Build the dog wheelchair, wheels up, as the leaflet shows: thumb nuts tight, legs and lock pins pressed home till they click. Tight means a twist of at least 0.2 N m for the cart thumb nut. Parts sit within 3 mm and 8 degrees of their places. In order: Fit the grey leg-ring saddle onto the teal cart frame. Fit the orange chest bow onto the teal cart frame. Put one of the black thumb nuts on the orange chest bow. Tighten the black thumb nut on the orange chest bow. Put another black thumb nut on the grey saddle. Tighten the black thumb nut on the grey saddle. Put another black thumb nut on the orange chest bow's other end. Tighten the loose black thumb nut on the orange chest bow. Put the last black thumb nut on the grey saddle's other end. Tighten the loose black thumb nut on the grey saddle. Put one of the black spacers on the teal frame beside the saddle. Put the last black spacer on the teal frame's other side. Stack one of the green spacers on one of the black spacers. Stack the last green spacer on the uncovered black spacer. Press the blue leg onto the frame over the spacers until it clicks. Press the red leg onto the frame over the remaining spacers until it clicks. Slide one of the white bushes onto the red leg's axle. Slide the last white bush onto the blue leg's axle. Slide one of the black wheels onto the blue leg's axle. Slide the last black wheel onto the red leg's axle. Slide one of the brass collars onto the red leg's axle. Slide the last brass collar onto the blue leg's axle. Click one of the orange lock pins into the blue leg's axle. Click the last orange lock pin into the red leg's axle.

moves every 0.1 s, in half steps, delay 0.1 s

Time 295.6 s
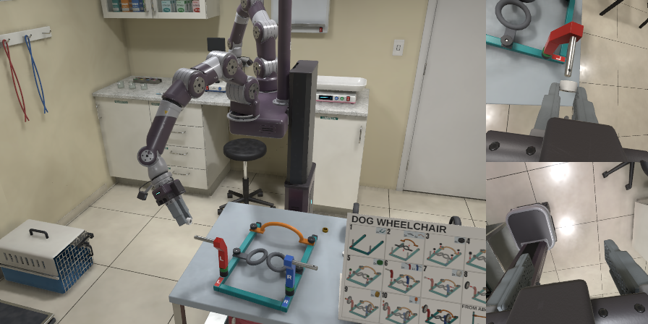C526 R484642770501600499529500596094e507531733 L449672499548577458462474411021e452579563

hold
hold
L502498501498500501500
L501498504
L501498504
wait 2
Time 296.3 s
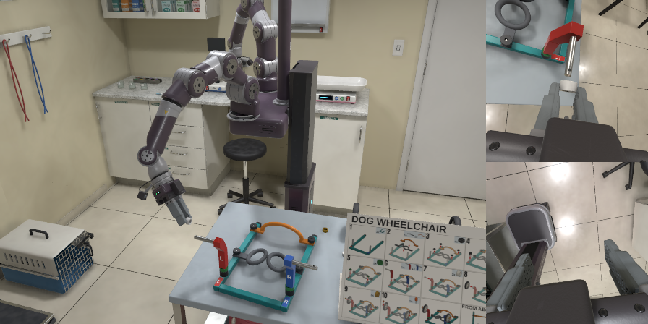C526 R484642770501600499529500596094e507531733 L449672500547577457462474411021e452579564

L505514494501500502500
L507532488
L508542485501502504500
L506542486501502504500
L505532490
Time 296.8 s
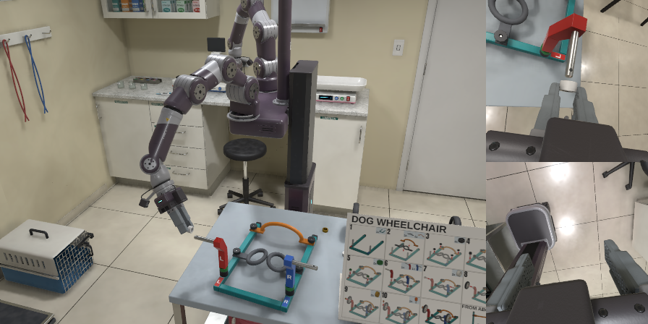C526 R484642770501600499529500596094e507531733 L451681497546578458463474411021e453586561

L505516494501500502500
L508506498
L510498497
L511496497
L512498498
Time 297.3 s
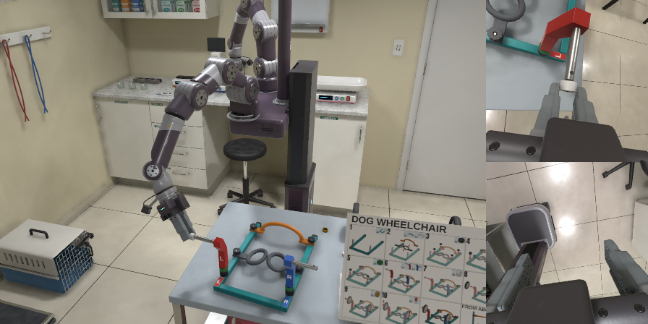C526 R484642770501600499529500596094e507531733 L453683495545579458463474411021e454588559

L510498499
L508498498
hold
L502498501
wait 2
L517498495
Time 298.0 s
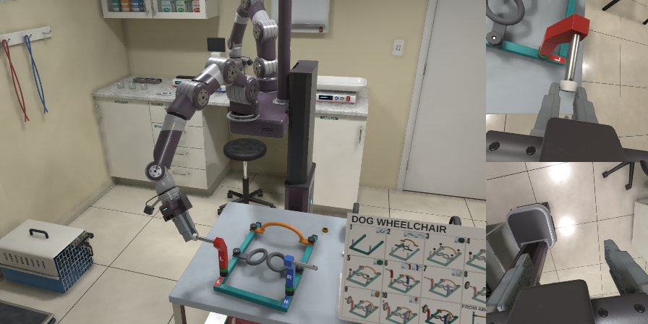C526 R484642770501600499529500596094e507531733 L454683494545579459463474411021e455588559

L534498488
L547498484
L552498480
L549498481
L540500486
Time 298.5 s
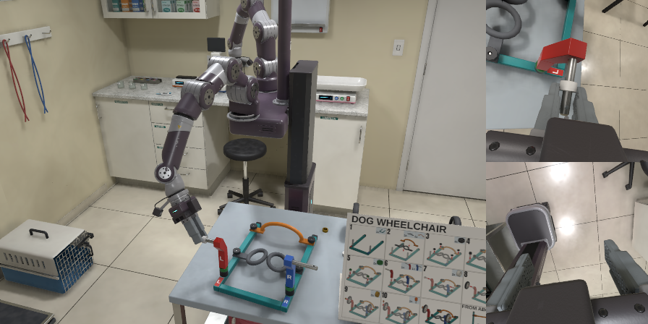C526 R485642770501600499529500596094e507531733 L465683490545579459463474411021e462587556

L525500493
L516498497
hold
L506500500499500498515
hold
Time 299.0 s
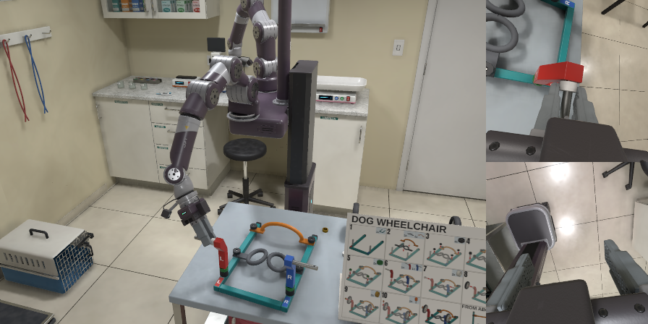C526 R484642770501600499529500596094e507531733 L469683488545579458462474411021e464587555

hold
hold
L499494502
Re500502500 L489478512e493476504
L480462523501500502506
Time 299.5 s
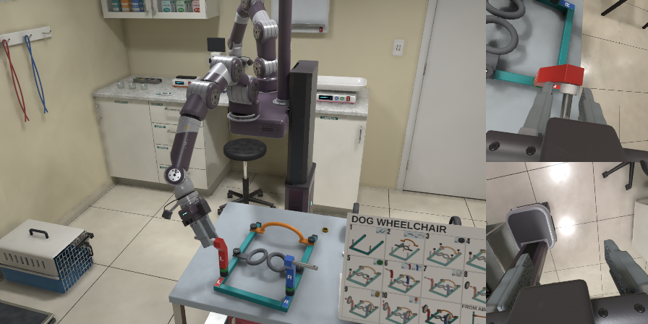C526 R485642770501600499529500596094e507531733 L469683488546579458462474411036e463585555

L470450532504500505500
L466452541509502508500
L466476554515504514500
L464504567523504520500
L459524585533506532500
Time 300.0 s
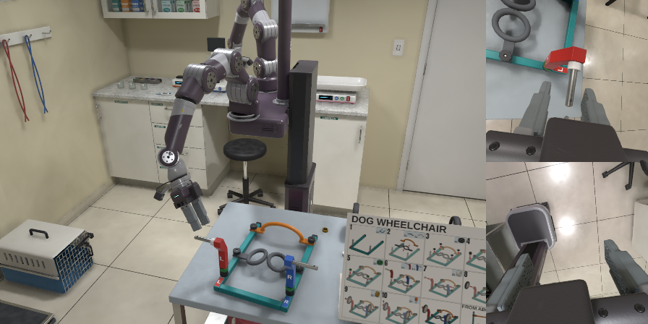C526 R485642770501600499529500596094e507531733 L460674500537585464462478410042e462572561

L453536602540508542500
L456534597540510544500
L461526585537510541500
L466522573533508540500
L466520569529508539500
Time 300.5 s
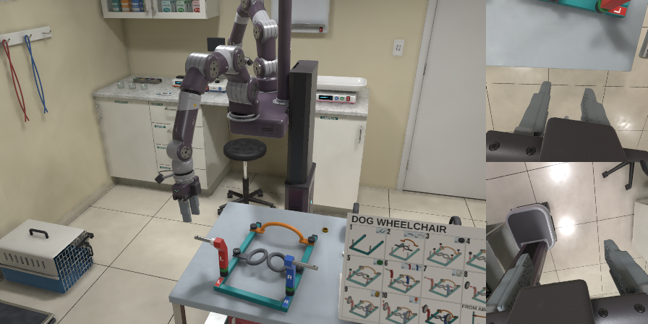C526 R485642770501600499529500596094e507531733 L449683524502600493459495409042e465566560

L465520571529508541500
L463520578530510545500
L456522590533510553500
L451524600534510557500
L451522594526508553500
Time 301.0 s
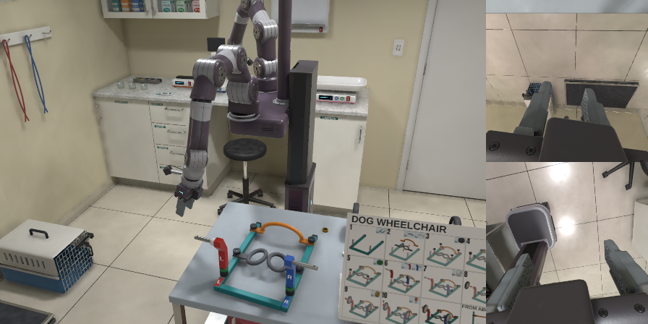C526 R485642770501600499529500596094e507531733 L439689543467593520452502412042e470573559

L460518583521506544500
L473514562515504529500
L483510541508502519500
L490504524503500511500
L496502514
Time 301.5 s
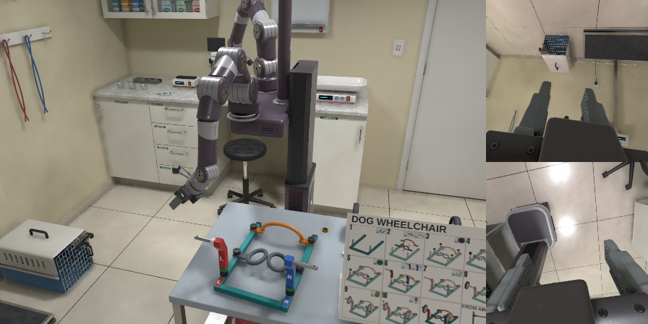C526 R484642770501600499529500596094e507531733 L430694563441572537447500415042e472586560

L498500509
hold
hold
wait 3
L500500500
hold
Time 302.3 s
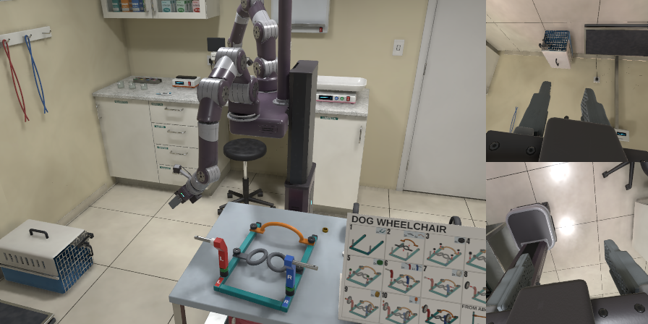C526 R485642770501600499529500596094e507531733 L429694564440571537447499415042e471587560

L500498500
hold
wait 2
B496500500
B490500500
B483500500
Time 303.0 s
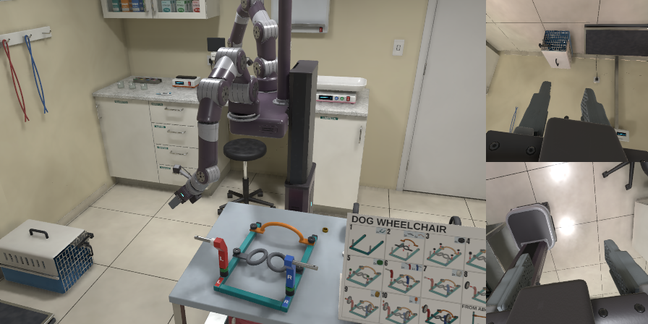C526 R485642770501600499529500596094e508531733 L429694564440571537447499415042e472587560

B476500500
B469500500
B463500501
B458500501
B452500501
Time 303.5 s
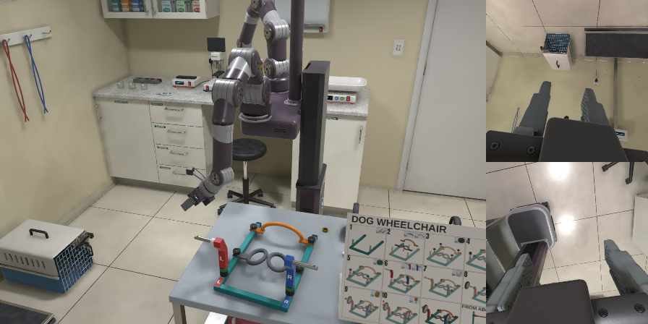C526 R501642765501600499529500596094e526531727 L446694559440571537447499415042e491587554

B446499500
B442499500
B438500501
B435500501
B433500501
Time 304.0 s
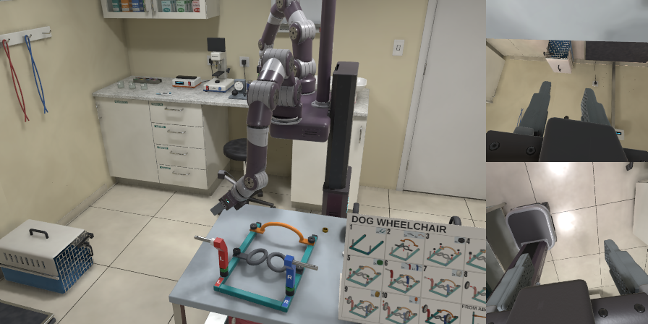C526 R528642757501600499528500596094e550531720 L473694551440571537448499415042e515587547

B431500501
B430500501
B429500501
B430499500
B431499500
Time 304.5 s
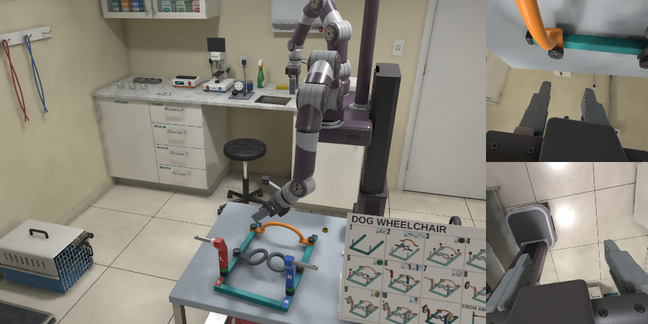C526 R564642746501600499528500596094e587531709 L510694540440571536448499415042e552587536

B433500501
B436500501
B438500501
B442500501
B447500500
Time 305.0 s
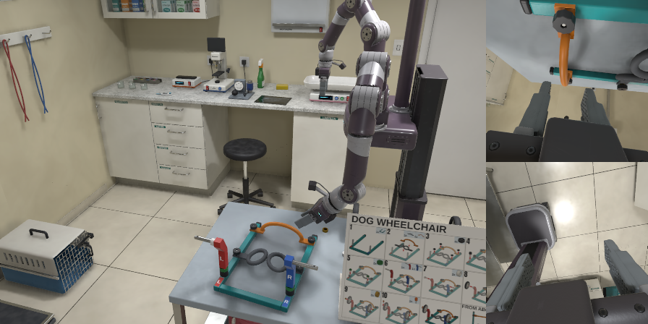C526 R600642736501600499528500596094e622531699 L546694529439571536448499415042e588587526

B452499500
L497500503500500500500 B456499501
B463500501
B469500500
B475500500
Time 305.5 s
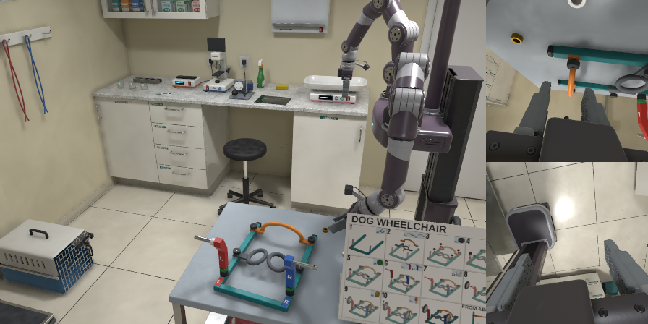C526 R626642728500600499528500596094e650531691 L573694522439570536448499414042e616587518

B483500500
B490500500
hold
hold
hold
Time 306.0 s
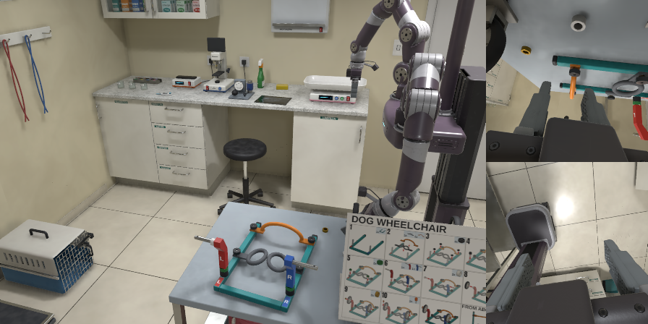C526 R632642726501600499528500596094e655531689 L579694520439571536448499414042e621587516

hold
hold
L502502501
L502518499
L502538499
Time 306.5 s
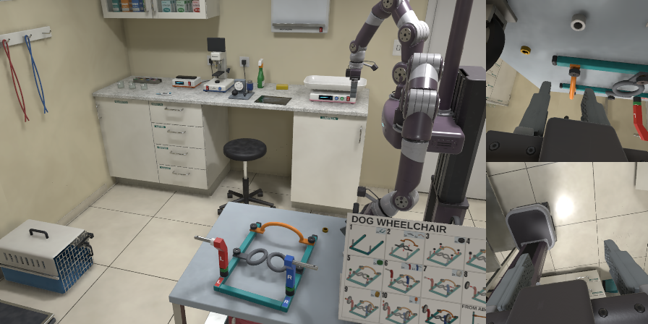C526 R632642726501600499528500596094e655531689 L579695520439571536448499414042e621589516

L504554499
L503558497500500500500
L503546497
L504530499
L502518499
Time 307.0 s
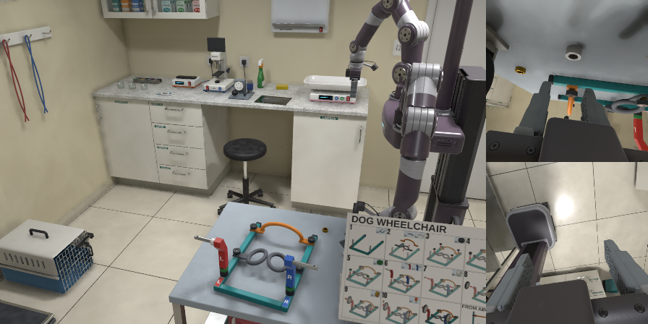C526 R632642726501600499528500596094e655531689 L579708519439570537448500415042e621600514

L500510500
hold
hold
hold
L502512501500502500500
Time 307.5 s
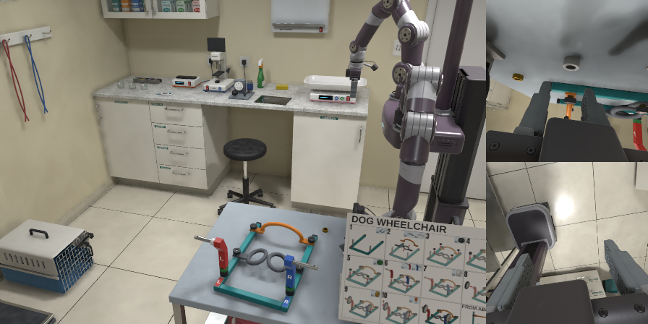C526 R632642726501600499528500596094e655531689 L579711519439571537448500415042e621603513

L501526502
L500530500499500498500
L500528500
L500522500
L501516502
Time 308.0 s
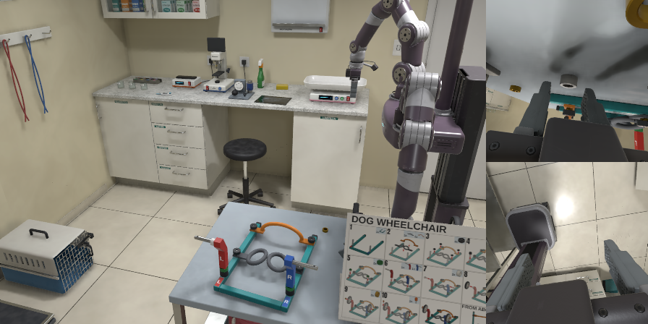C526 R632642726501600499528500596094e655531689 L579718519440571537447500415042e621609513

hold
L502500501500500500500
hold
L501500502500500500460
L501500502500500500460
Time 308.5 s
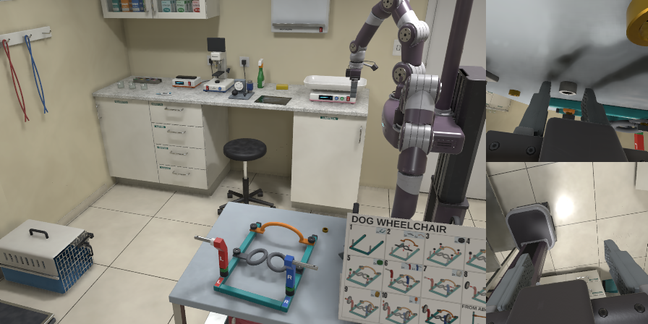C526 R632642726501600499528500596094e655531689 L579720519440571537447500415037e621612513

L500498500500500500479
hold
hold
hold
L501474502497504503500
L500446500490510507500
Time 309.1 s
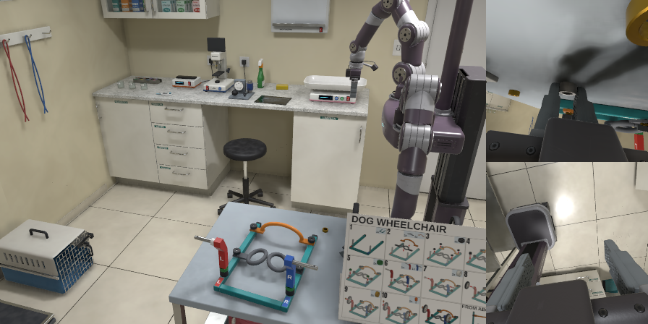C526 R632642726501600499528500596094e655531689 L579719519440571537447500415021e621612513

L498424499475524514500
L494410495461540522500
L491410492454548526500
L489420493450550528500
L489426493450550528500
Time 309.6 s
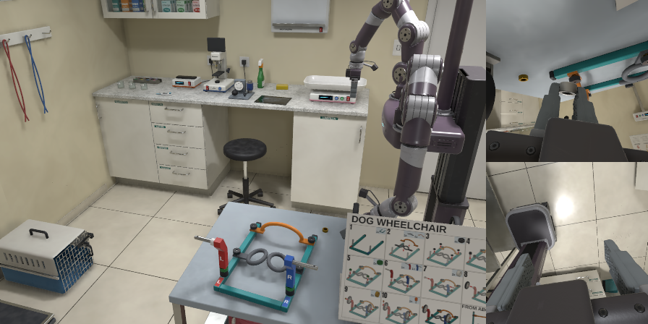C526 R632642726501600499528500596094e655531689 L577695517438572531426459447021e622588519

L491430490450550528500
L491432492447552526500
L491436492447550524500
L491438492449550524500
L492438494448550522500
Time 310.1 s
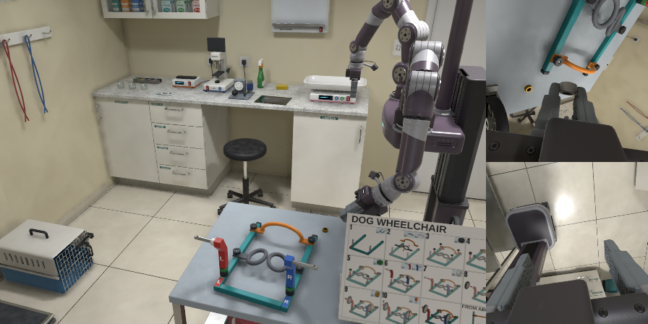C526 R632642726501600500528500596094e655531689 L575677514435571526429431512021e625575529

Re500502500 L491438492446550522500e511458528
L491440492446550521500e511462528
L491442490448548520500e511466528
Re499500502 L488442487448548520500e506464521
L479446479445548519500e501474518
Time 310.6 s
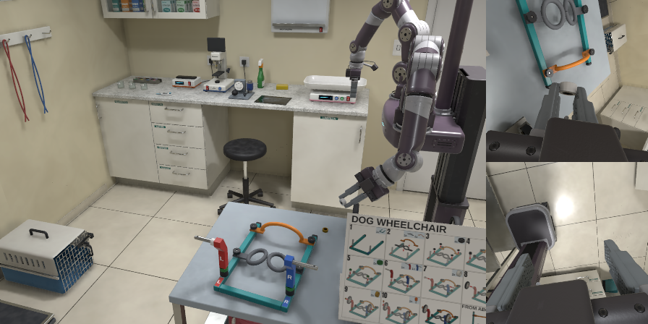C526 R632642727501600499528500596094e655531690 L572661511432570520463443574021e628564537

L469454472444548517500e495484512
L459468462444548517500e486496494
L452482452444548517500
L451492442442546515500
L453498433442546515500
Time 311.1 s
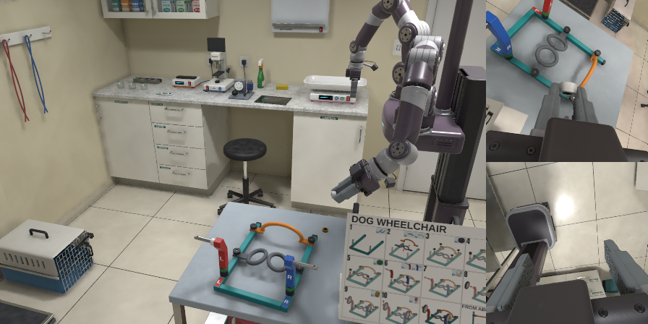C526 R632642726501600499528500596094e655531689 L561653500429569515511491599021e624565535

L463498417443544513500
L472500400449538511500
L484508392469520507500
L492518392489504503500
L496536403e488562433
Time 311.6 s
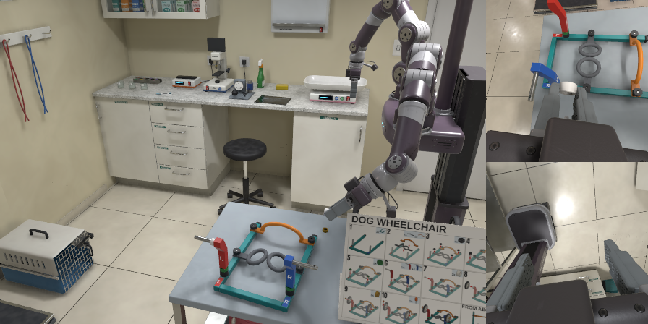C526 R632642726501600499528501596094e655531689 L553655473428568511538526589021e620579520

Re500502500 L497554420e485556429
L499568435e487560437
L500574450e491564450
L500560466e493552464
L502540479e497532476
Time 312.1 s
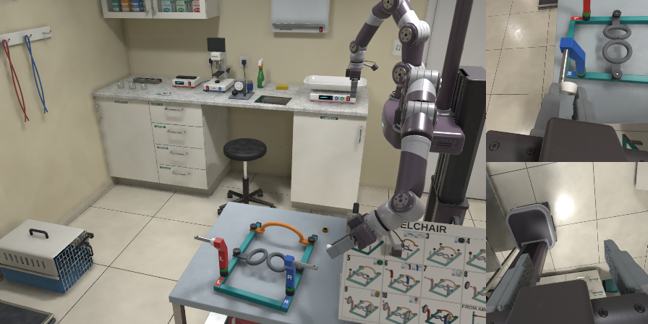C526 R632642726501600499528500596094e655531689 L552672457428568511538526589021e616595504

L503522489e498518486
L503512495e500512492
hold
L502500501500500500500
hold
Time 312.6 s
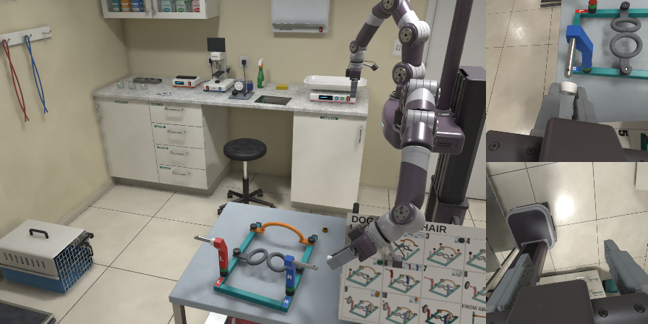C526 R632642726501600499528500596094e655531689 L553676455427568510537526589021e616598502

hold
L496510499
L489522499
L485528500
L485528498500498500500
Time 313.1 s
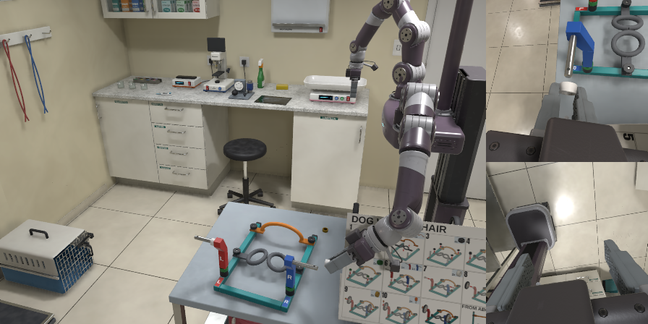C526 R632642726501600499528500596094e655531689 L551680455428568511537526589021e615603502

L489520499
L494508502
L495502504
L493498506
L493498506
